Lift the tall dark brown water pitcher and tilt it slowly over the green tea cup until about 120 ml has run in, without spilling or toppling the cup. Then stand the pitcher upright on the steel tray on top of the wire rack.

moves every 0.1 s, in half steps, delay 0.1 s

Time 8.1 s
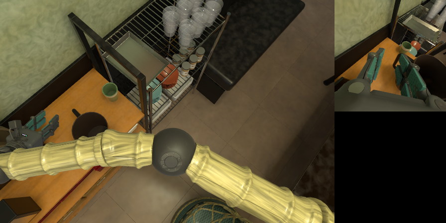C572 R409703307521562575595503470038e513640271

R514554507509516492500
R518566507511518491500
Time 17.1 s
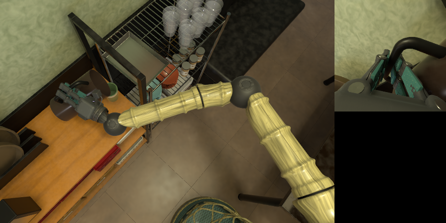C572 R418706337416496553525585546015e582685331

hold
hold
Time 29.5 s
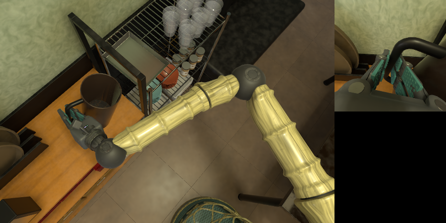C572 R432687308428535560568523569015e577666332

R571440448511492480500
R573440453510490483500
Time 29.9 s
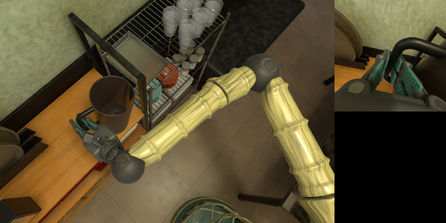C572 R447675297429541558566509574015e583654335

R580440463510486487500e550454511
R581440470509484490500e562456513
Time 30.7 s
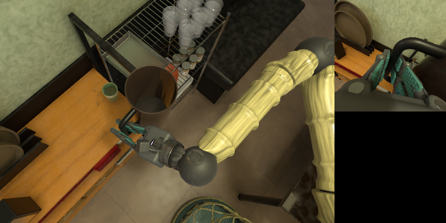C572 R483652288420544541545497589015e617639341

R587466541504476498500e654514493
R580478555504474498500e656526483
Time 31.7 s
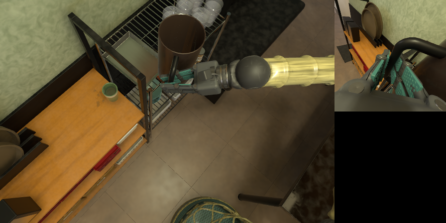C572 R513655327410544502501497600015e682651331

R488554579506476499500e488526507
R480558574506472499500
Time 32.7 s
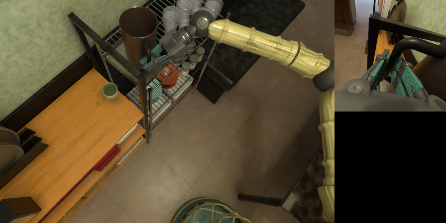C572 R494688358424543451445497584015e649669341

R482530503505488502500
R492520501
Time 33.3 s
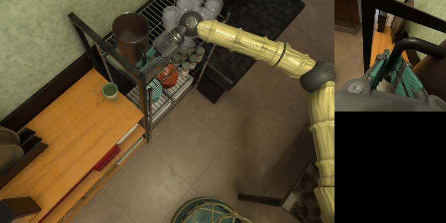C572 R492694359426543448441496580015e644672341

hold
hold
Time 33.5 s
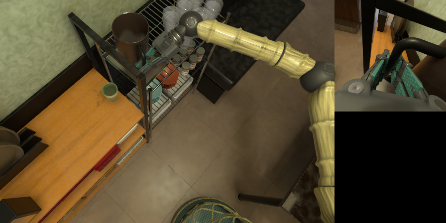C572 R491694359427544448441495580015e644672341

R501496497
R501500497
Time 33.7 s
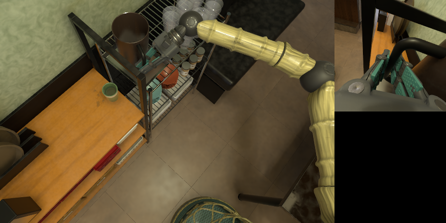C572 R492694359427544448441495580015e644671341

R501506497
R501508497
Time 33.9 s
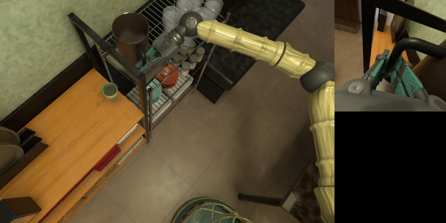C572 R492695359427544448441495580015e644672341

R499506498
R499506498
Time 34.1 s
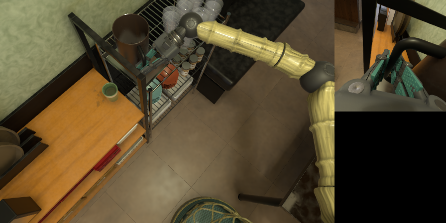C572 R492696359427544448441495580015e644672341

R501508497
R501508497
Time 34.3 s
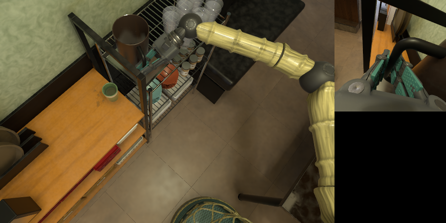C572 R492697359427544448441495580015e644673341

R501508497
R499508498
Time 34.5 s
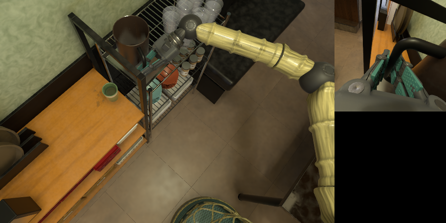C572 R492698359427544448441495580015e644673341

R499508498
R501494497
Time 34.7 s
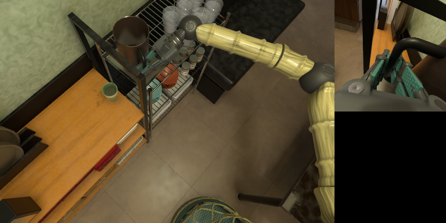C572 R492699359427545449441494580015e644673341

R500494500
hold
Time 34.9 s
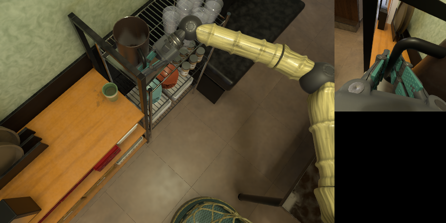C572 R492699359427544449441495580015e644673341

hold
hold
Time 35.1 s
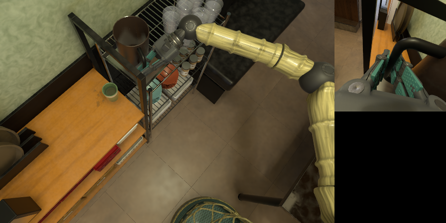C572 R492699359427544449441495580015e644673341

hold
R499498498500500500527
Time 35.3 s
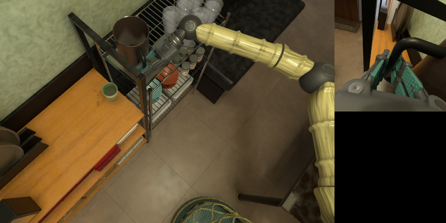C572 R492699359427544449441495580015e644673341

hold
hold
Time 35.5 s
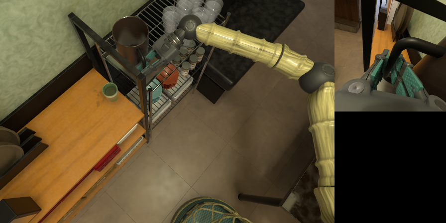C572 R492699359427544448441496580036e644673341

hold
hold
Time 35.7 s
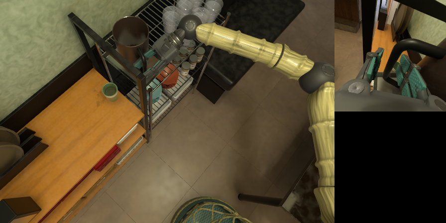C572 R492699359427544448441495580042e644673341

hold
R502498499
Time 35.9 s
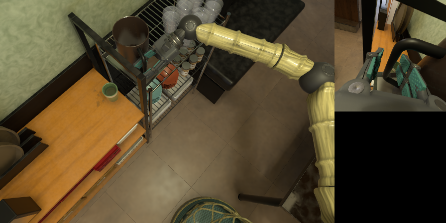C572 R492699359427544449441495580042e644673341

R511492504
R521486513
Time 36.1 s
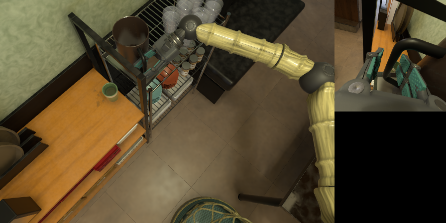C572 R493698360427544449441495580042e645673341

R534478523
R546472530
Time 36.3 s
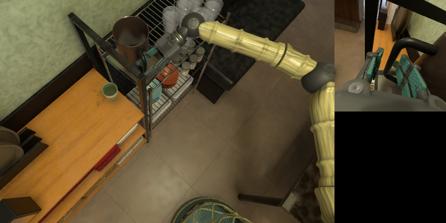C572 R496696362427544449441495580042e647672341

R555464537
R559462540500500500528
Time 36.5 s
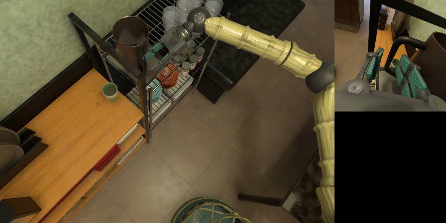C572 R500694365427544449441495580042e649671340

R555464537
R543472529
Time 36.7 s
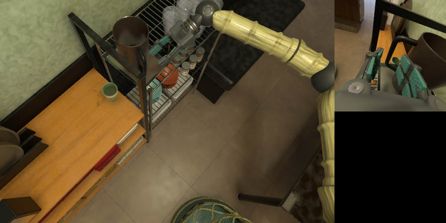C572 R507690370426544449441495581052e653669340

R528480520
R515488509
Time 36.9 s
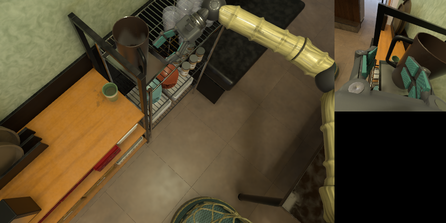C572 R512687373426544449441495581070e656668339

R505494502
hold
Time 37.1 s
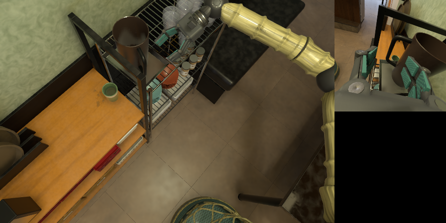C572 R513686374426544449441495581070e656668339

hold
hold
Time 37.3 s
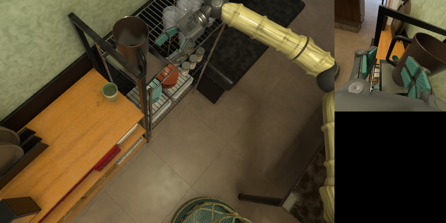C572 R513686374426544449441495581070e656668339

hold
hold
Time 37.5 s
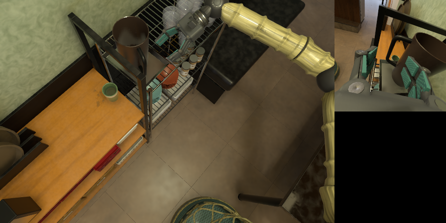C572 R513686374426544449441495581070e656668339

R497500499
hold
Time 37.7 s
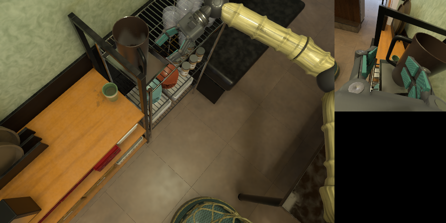C572 R513686374426544449441495580070e656668339

hold
hold
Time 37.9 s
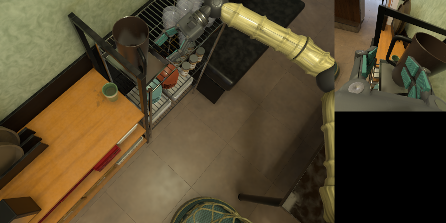C572 R513686374427544449441495580070e656668339

hold
hold
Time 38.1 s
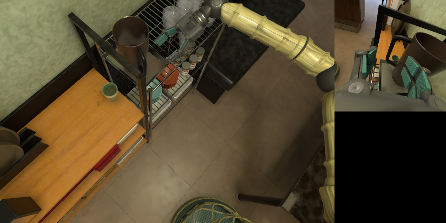C572 R513686374427544449441495580070e656668339

hold
hold
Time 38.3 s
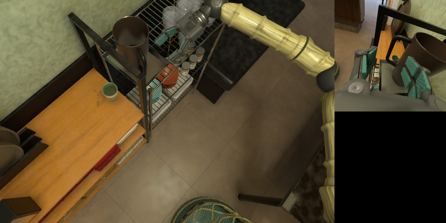C572 R513686374427544449441495580070e656668339

hold
hold
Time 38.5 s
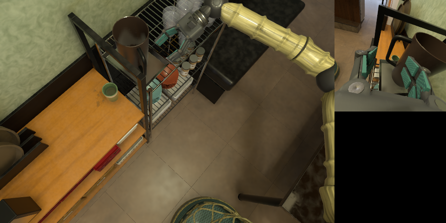C572 R513686374427544449441495580070e656668339

hold
hold
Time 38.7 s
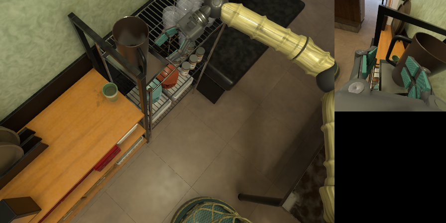C572 R513686374427544449441495580070e656668339

hold
hold
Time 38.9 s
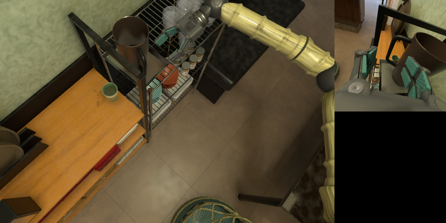C572 R513686374427544449441495580070e656668339

hold
hold
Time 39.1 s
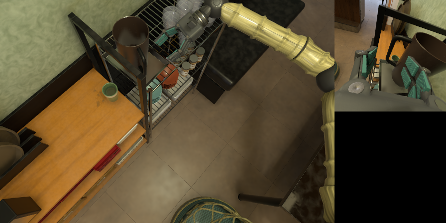C572 R513686374427544449441495580070e656668339

done
